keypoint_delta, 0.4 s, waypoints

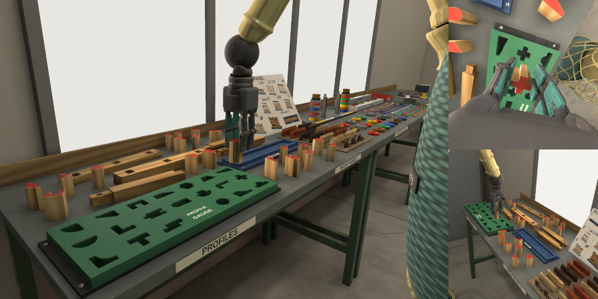R 43 224 799, 0 100 0, 73 0 -68, 37. Base. Camera 354, 0 29 96, 100 -1 0

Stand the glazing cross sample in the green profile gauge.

R518533523507501494493500507 B500500500
